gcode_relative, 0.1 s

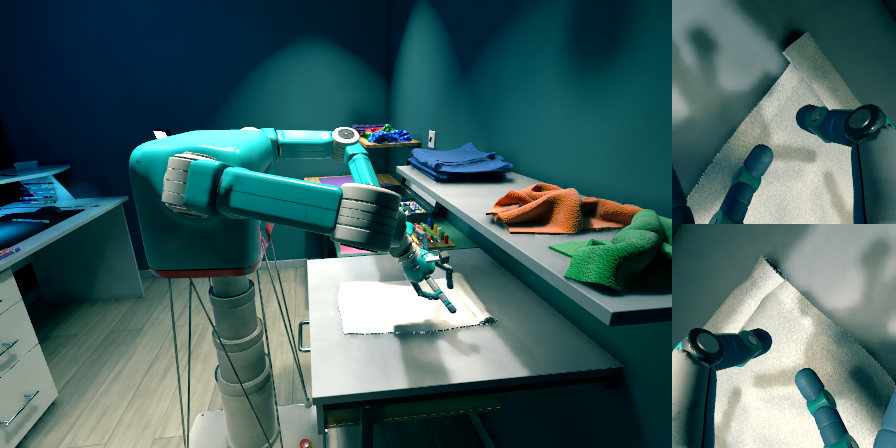R 555 -153 849, 66 0 -75, -75 4 -66, 26, tips 0 -20 123, 96 0 108, 0 20 124, -96 0 108. L 562 72 850, 66 -2 -75, 75 3 66, 26, tips 0 20 123, 96 0 108, 0 -20 123, -93 0 111. Base. Camera 267 -899 1298, 4 94 -33, 100 -5 -3

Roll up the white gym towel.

T1 G91 G1 X-14.8 Y-0.1 Z-1.3 A-0.2 B1.6 C-0.3 S25.9
T2 G91 G1 X-14.6 Y0.2 Z-0.8 A0.3 B1.6 C-0.7 S25.6
